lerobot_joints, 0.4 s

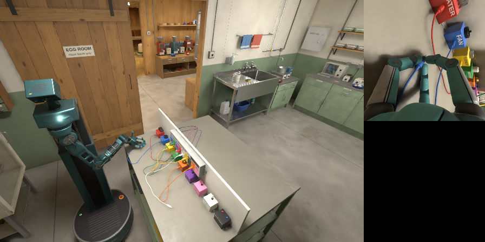R joints -109 12 105 20 -76 69, -86 505 878, 6 82 -57, 89 22 41, 11, tips 0 -15 152, 10 6 150, -13 7 152. Torso joints 644. Base. Camera 1107 209 1943, -71 42 -56, 49 87 3
{"j1.pos": -109.3, "j2.pos": 11.5, "j3.pos": 105.4, "j4.pos": 20.3, "j5.pos": -75.8, "j6.pos": 68.8, "grip.pos": 7, "thumb_x.pos": 0.0, "thumb_y.pos": -14.7, "thumb_z.pos": 151.6, "index_x.pos": 10.3, "index_y.pos": 6.0, "index_z.pos": 150.4, "middle_x.pos": -12.8, "middle_y.pos": 7.4, "middle_z.pos": 151.6, "t1.pos": 644.1, "forward.pos": 0.0, "left.pos": 0.0, "turn_left.pos": 0.0}

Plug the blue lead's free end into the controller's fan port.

{"j1.pos": -109.3, "j2.pos": 11.7, "j3.pos": 105.7, "j4.pos": 20.1, "j5.pos": -76.3, "j6.pos": 69.0, "grip.pos": 5, "thumb_x.pos": 0.0, "thumb_y.pos": -13.3, "thumb_z.pos": 151.2, "index_x.pos": 10.3, "index_y.pos": 5.8, "index_z.pos": 150.4, "middle_x.pos": -9.7, "middle_y.pos": 5.5, "middle_z.pos": 150.3, "t1.pos": 644.1, "forward.pos": 0.0, "left.pos": 0.0, "turn_left.pos": 0.0}
